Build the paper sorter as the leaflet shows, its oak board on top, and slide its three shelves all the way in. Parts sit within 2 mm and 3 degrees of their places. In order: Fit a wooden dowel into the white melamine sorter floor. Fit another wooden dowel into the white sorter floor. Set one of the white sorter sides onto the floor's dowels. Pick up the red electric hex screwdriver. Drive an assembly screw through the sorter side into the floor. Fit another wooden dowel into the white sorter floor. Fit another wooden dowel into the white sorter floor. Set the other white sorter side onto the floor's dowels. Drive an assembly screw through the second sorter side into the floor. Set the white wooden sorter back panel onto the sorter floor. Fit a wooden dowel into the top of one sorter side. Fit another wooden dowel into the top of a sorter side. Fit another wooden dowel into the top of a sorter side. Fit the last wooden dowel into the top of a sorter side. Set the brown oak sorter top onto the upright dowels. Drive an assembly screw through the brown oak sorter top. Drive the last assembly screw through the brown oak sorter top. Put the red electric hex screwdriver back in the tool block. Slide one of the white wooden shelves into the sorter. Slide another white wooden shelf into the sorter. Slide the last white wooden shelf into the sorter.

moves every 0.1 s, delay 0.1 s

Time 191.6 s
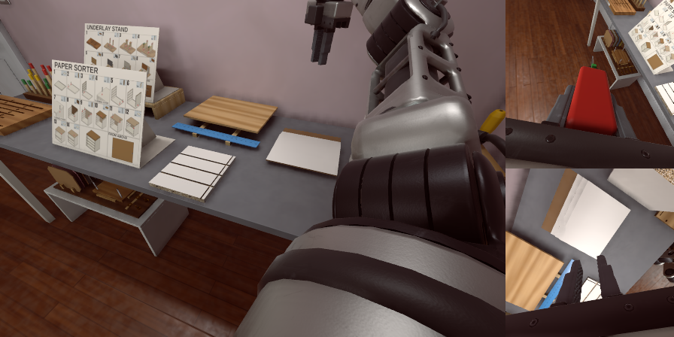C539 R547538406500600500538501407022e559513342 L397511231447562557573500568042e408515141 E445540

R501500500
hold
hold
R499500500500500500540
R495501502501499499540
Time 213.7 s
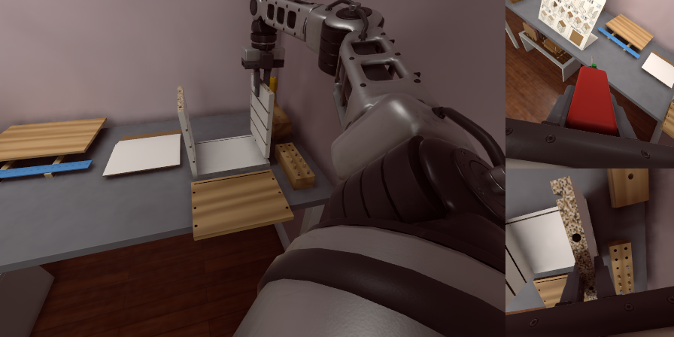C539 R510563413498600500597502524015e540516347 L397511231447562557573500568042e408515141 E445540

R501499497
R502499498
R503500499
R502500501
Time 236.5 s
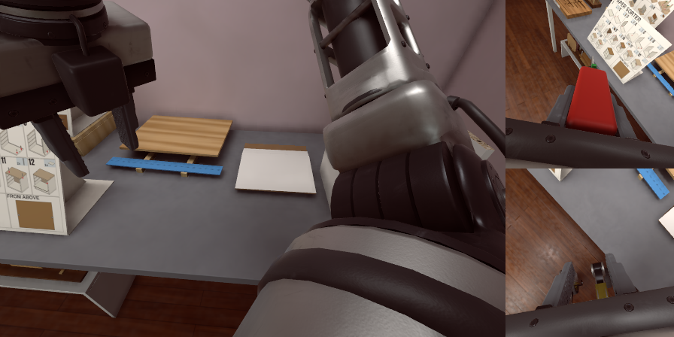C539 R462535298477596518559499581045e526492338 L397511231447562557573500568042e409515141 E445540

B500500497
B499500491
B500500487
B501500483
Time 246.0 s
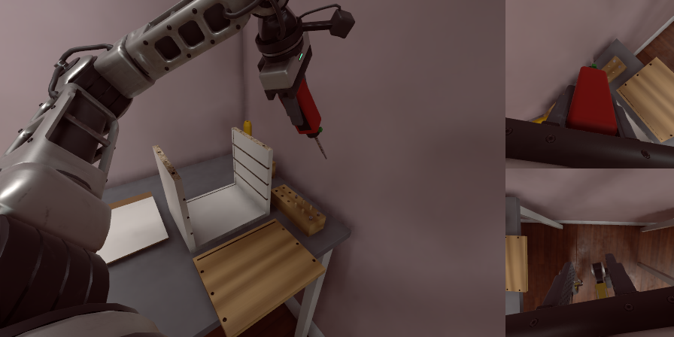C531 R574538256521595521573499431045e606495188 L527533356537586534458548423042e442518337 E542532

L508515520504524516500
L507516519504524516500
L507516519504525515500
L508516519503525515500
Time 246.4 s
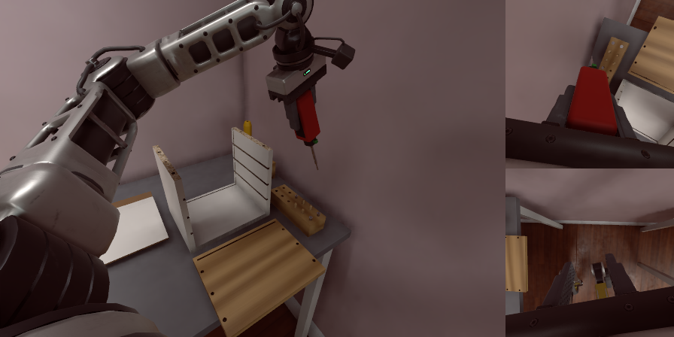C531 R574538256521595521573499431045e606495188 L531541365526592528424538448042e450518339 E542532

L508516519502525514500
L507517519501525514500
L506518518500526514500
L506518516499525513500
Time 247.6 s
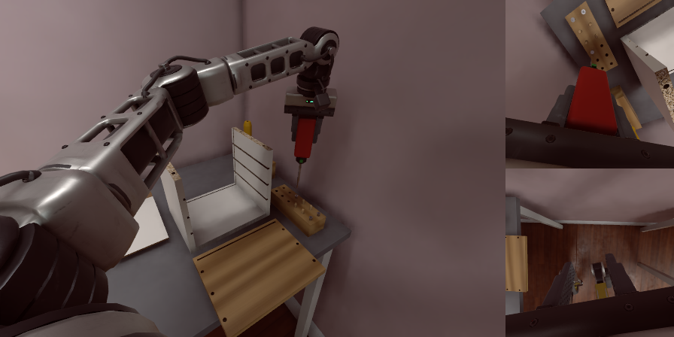C531 R574538256521595521573499431045e606495188 L536558380503599517403499523042e472521340 E542532

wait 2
L500501499
L500504499
L500509499499500499500
L500512499
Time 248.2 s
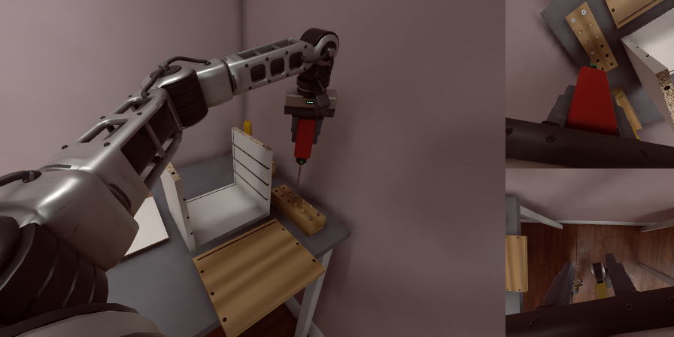C531 R574538256521595521573499431045e606495188 L536559380503599517403500523042e471521340 E542532

L500510499499500500500
L500506500499500500500
hold
L500500500
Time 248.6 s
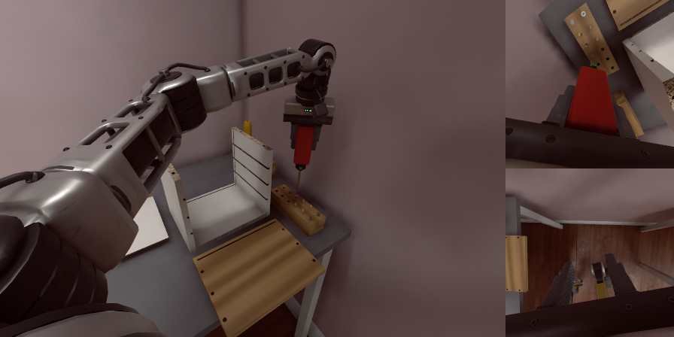C531 R574538256521595521573499431045e606495188 L536564380504599515403501523042e470523340 E542532

L500499499
hold
hold
L499500500
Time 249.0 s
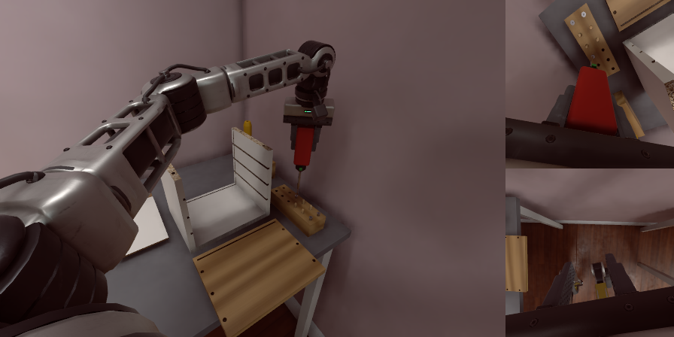C531 R574538256521595521573499431045e606495188 L536564380504599515403501523042e470523340 E542532

L499501500
L499502500
L500503499
L500504499
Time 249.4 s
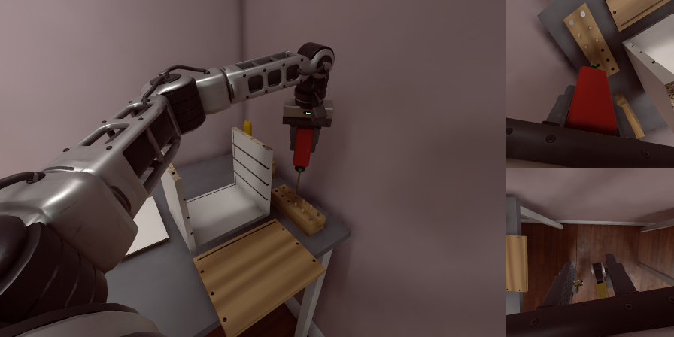C531 R574538256521595521573499431045e606495188 L536565380504599515403501523042e470524341 E542532

L500504500
L500505500500500501500
L500506500
hold
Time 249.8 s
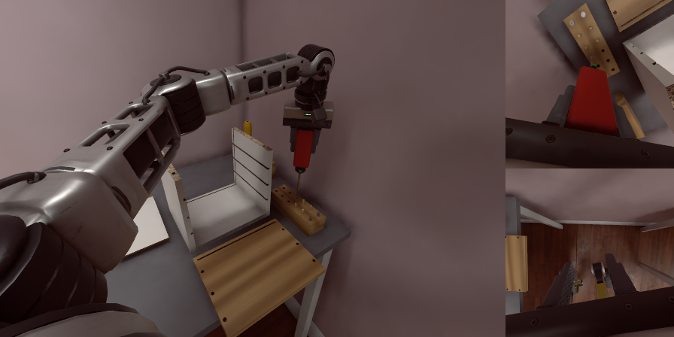C531 R574538256521595521573499431045e606495188 L536566380504599515403501522042e470524341 E542532

L499507501
hold
hold
hold
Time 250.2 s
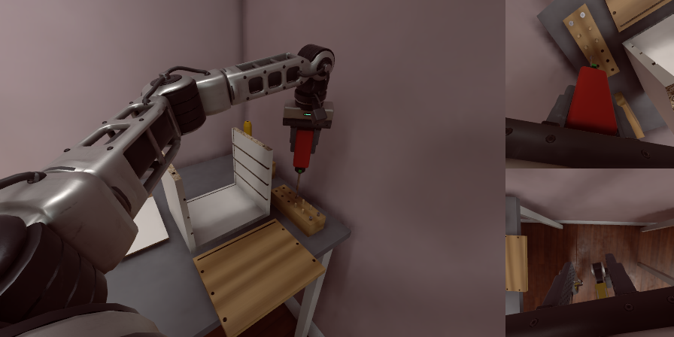C531 R574538256521595521573499431045e606495188 L536566380504599515403500523042e470524341 E542532

L500505501
L500502501
L500497500
L500491500
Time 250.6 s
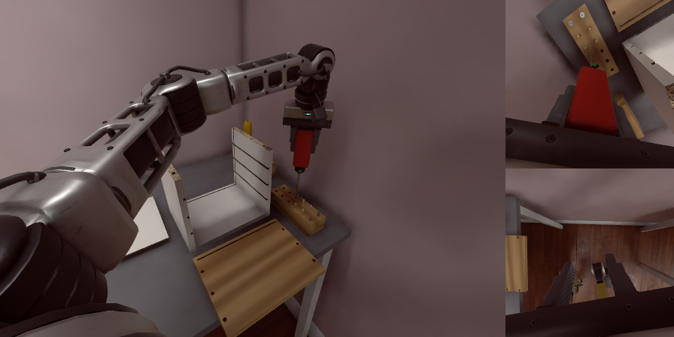C531 R574538256521595521573499431045e606495188 L536565380503599515403500522042e470524341 E542532

L500481499
L500474499
L501472499
L500474500
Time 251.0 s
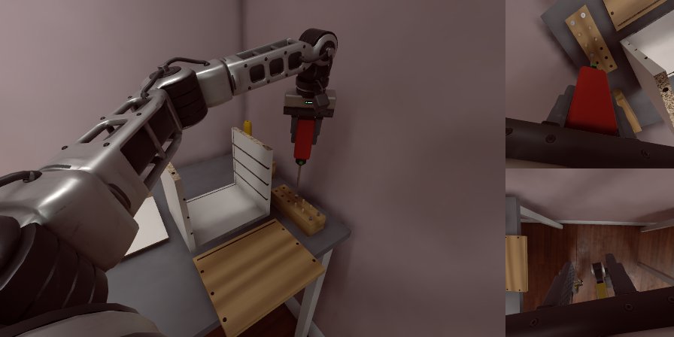C531 R574538256521595521573499431045e606495188 L536558379503599515403500523042e471521340 E542532

L500481500
L500488500
L500494500
hold
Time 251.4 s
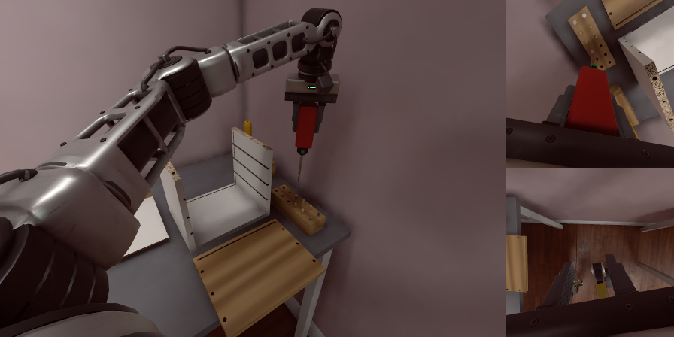C531 R574538256521595521573499431045e605495188 L536551379503599515403500523042e473518339 E542532

hold
hold
L500503500
L500509500
L500515500
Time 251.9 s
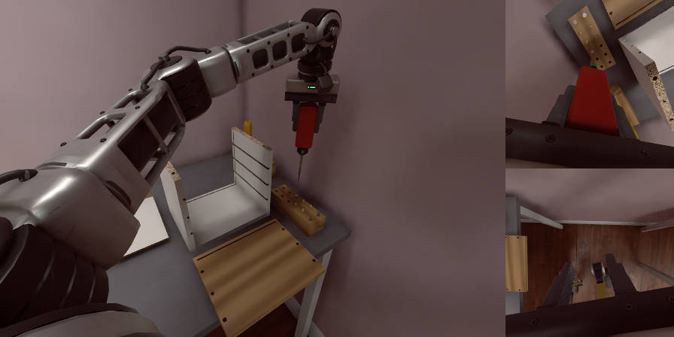C531 R574538256521595521573499431045e606495188 L536552379504599515403500523042e473518339 E542532

L500518500
L500519500501500499500
L500519500
L500516500
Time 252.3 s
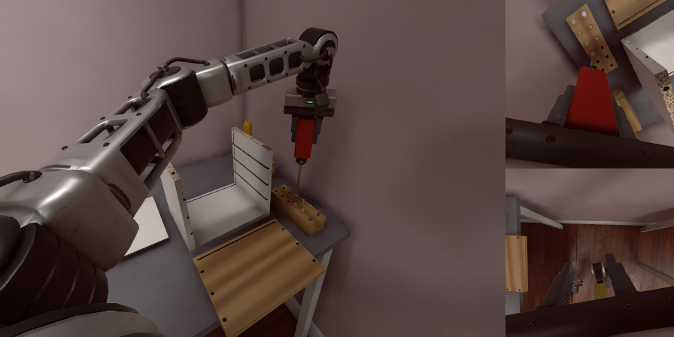C531 R574538256521595521573499431045e605495188 L536560380504599516403501523042e471521340 E542532

L500511500
L500505500
hold
hold
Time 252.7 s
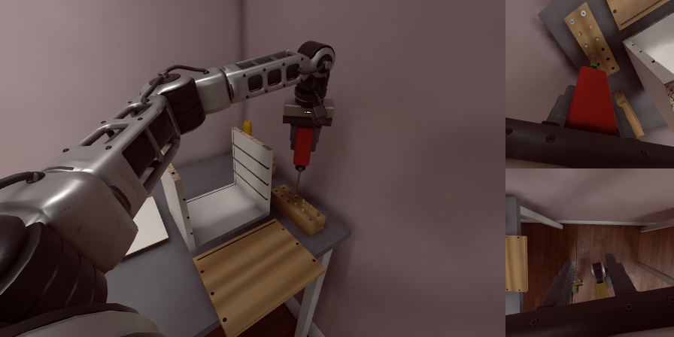C531 R574538256521595521573499431045e606495188 L536564380504599516403501523042e470524341 E542532

hold
hold
hold
L500498500
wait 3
L500500499
L500501499
L500502500e500497500
L500503500
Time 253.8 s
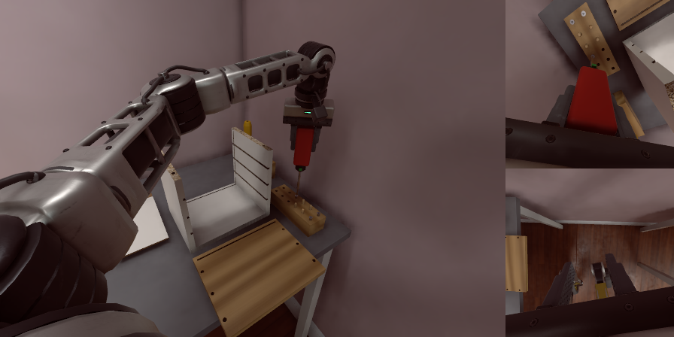C531 R574538256521595521573499431045e606495188 L536565380504599516403501523042e470524341 E542532

L500503500
L499505500
L499505500
L500506500500500501500
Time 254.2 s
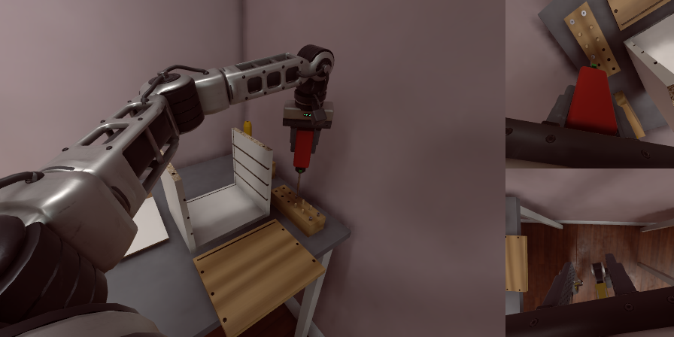C531 R574538256521595521573499431045e606495188 L536566380505599516403501523042e469524341 E542532

hold
hold
hold
L499506501
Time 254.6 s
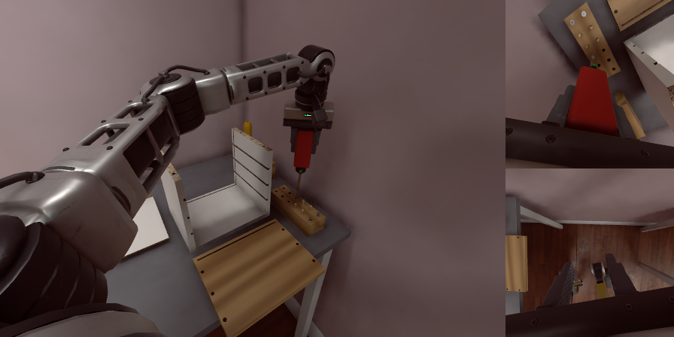C531 R574538256521595521573499431045e606495188 L537566380505599516403501523042e470524341 E542532

hold
L500504500
L500500500
L501495500
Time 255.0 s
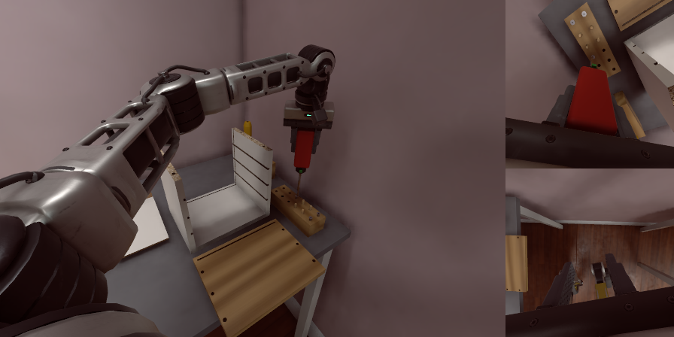C531 R574538256521595521573499431045e606495188 L537566379505599516403501523042e470524341 E542532

L501488500
L501478499
L500473499
L500472500
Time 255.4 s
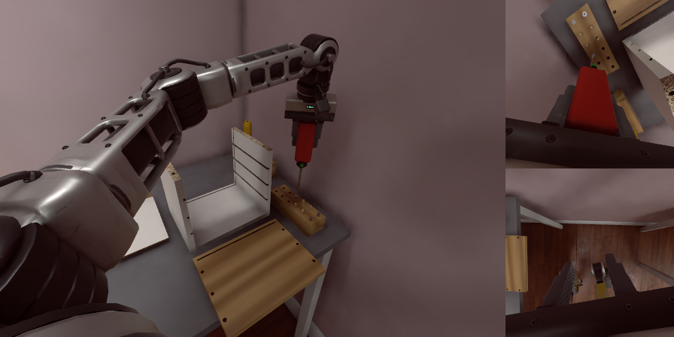C531 R574538256521595521573499431045e606495188 L537560379504599516403500523042e471522340 E542532

L500476500
L501483499
L500490499
L500495500
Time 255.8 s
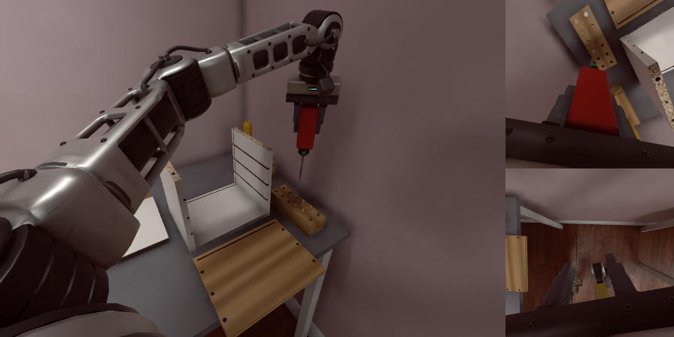C531 R574538256521595521573499431045e606495188 L537551379504599516403500523042e473517339 E542532

hold
hold
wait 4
L499500500
hold
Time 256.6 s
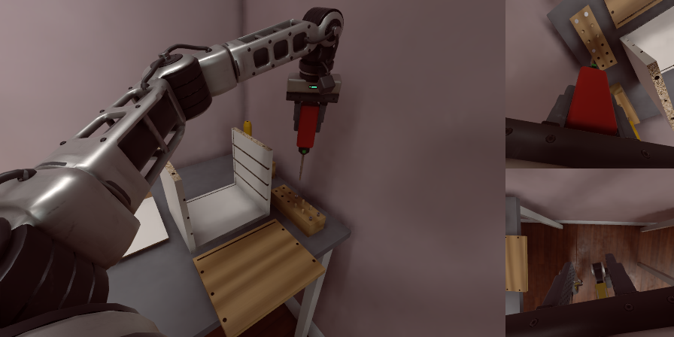C531 R574538256521595521573499431045e606495188 L537551379504599516403500523042e473517339 E542532

L500499500
hold
L500500499
L500504500
L499510500
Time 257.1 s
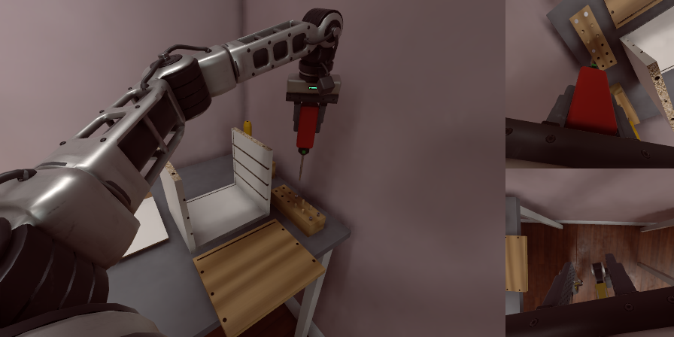C531 R574538256521595521573499431045e606495188 L537551379504599516403500523042e473517339 E542532

L499515500
L499518501
L499519501
L499518500
